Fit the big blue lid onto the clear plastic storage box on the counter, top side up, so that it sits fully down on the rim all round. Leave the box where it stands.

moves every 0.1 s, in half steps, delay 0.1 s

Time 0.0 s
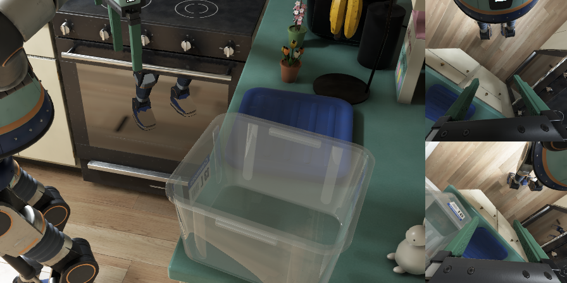C539 R459632474499600500448500585080e420590416 L434640550500600500448500586080e385591602

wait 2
R501500498500504500500
R502502493502510499500
R505502488504516499500
R506504484506522498500
R507506481506528500500
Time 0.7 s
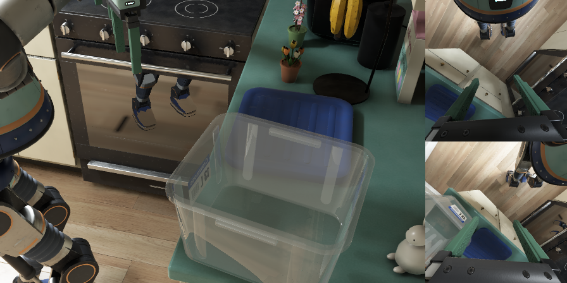C539 R460632471500600502458498591080e419592414 L434640550500600500448500586080e385591602

R508508479506534500500
R512508476508540500500
R511512474511544501500e495536474
R511516474511548503500e499542473
R512520476512550505500e497542476
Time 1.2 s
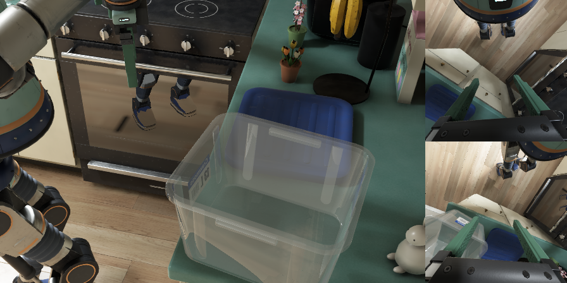C539 R463635465502599511495489599080e417600408 L434640550501600500448501586080e385591602

R512522478512552507500e498544478
R513526482513556509500e500548479
R514530485514556511500e505550482
R514532492512556513500e510552485
R516532497510558514500e516552489
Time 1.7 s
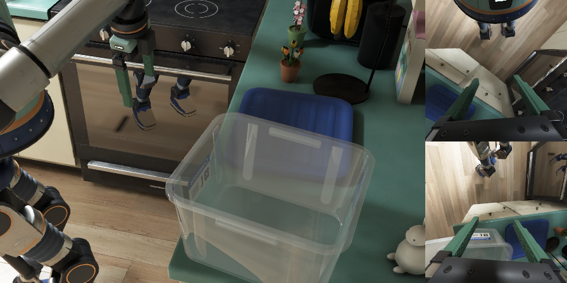C539 R466642461502598521542480589080e417611403 L434640550500600500448501586080e385591602

R518532505511556516500e521550494
R518532513511556516500e527550499
R518532520509556516500e530550502
R517530524507554519500e533542507
R517526529505550517500e536536510
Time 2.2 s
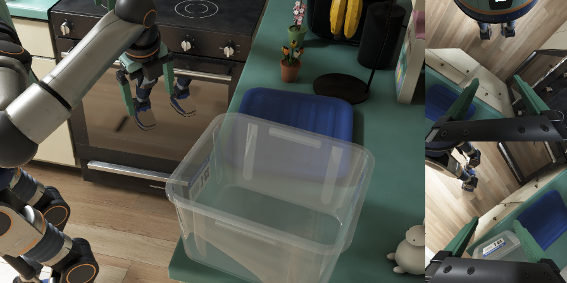C539 R471651464501595530583483553080e423625402 L434640550500600500448500586080e385591602

R518522534501550516500e542530515
R519516536500550515500e542522517
R519514538500548513500e539514518
R517508539497548511500e539506520
R516504535495546510500
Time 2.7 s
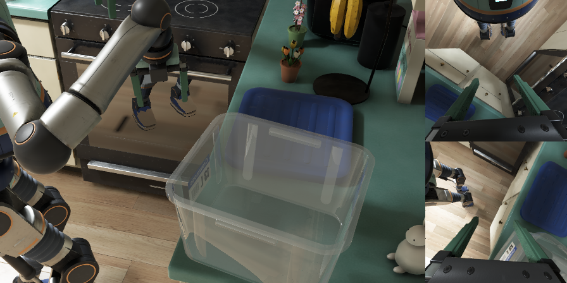C539 R476656473502595530599495509080e434632406 L434640550500600500448500586080e385592602

R516502533493544506500
R517498530495544504500e532496524
R516494527494544502500e525482520 Le500496500
R515492523493542498500e518476520
R517486522493544496500e521470521
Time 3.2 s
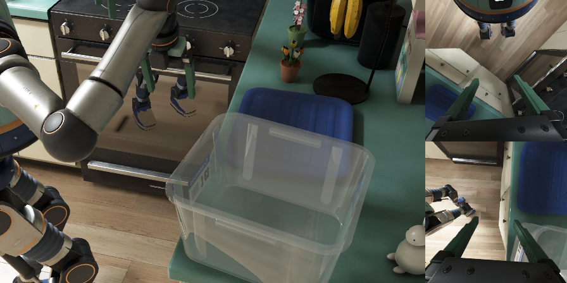C539 R480655482509597522595498467080e444630413 L434640550500600500448500586080e385591602

R518484520494546493500e519468522
R517486514496538493500e513476515
R513488509496532495500e510478514
R510488505496528495500e508476512
R509488504498524492500e505480511
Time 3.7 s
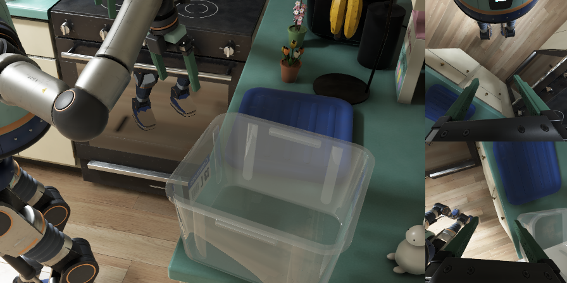C539 R484651485521597511577491437080e448623418 L434640550500600500448500586080e385591602

R509490502498520494500e502484506
R507492502499516496500e501486504
R505492503499512496500
R502496501499508496500
R502498499
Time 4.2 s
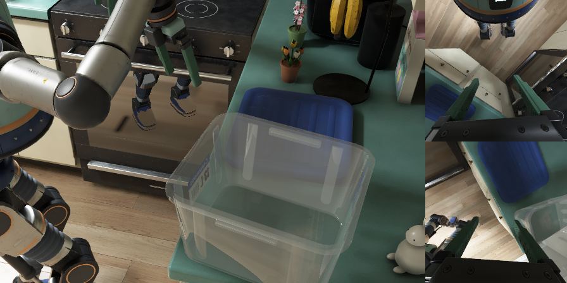C539 R486649486526596507567487427080e448619419 L434640550500600500448500586080e385591602

hold
hold
hold
R509508504504504499460
R520516511508508498460
R537528519515512496460
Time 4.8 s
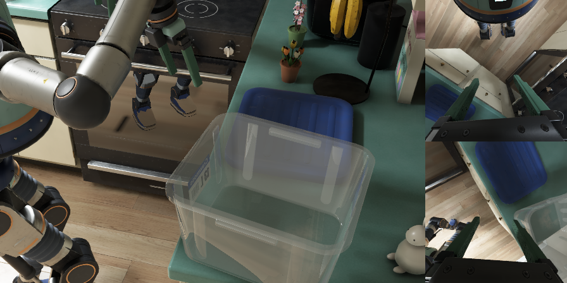C539 R488651487528596508564488424066e449620419 L434640550500600500448500586080e385591602

R553538526521516492460
R563546530524520491460
R566548533524520491460
R568550534526520488460
R570548534526522488500
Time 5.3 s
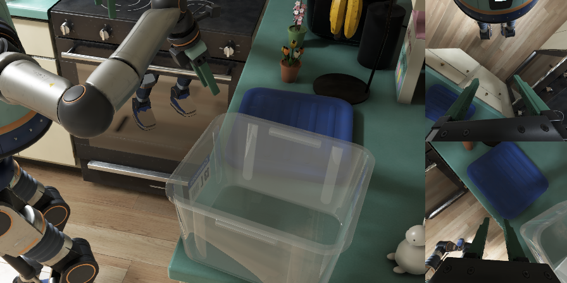C539 R502662494536591521552499414026e449624419 L434640550501600500448500586080e385591602

R570548534528522490500e506506505
R568548534528522488500
R570548532526522488500
R570548532526520488500
R572546531526522488500
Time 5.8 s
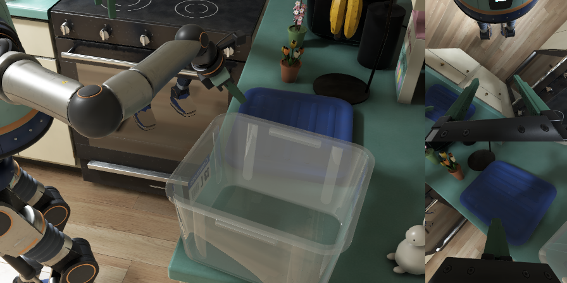C539 R521675503550580533534517407000e452626422 L434640550501600500448500586080e385591602

R570546532526522488500
R565544529526520488500
R560540526524518491500
R545528520517514493500
R527516513511508495500
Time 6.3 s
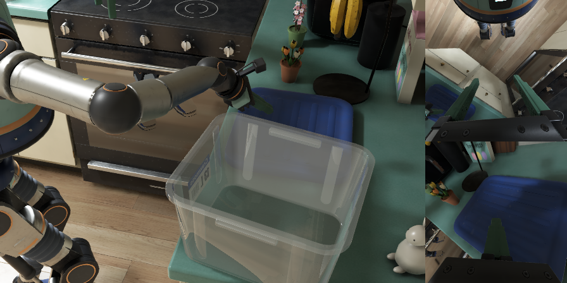C539 R538688511563567539519536409000e459630430 L434640550501600500448500586080e385591602

R512506507
R504502501502502499500
hold
hold
R500504500
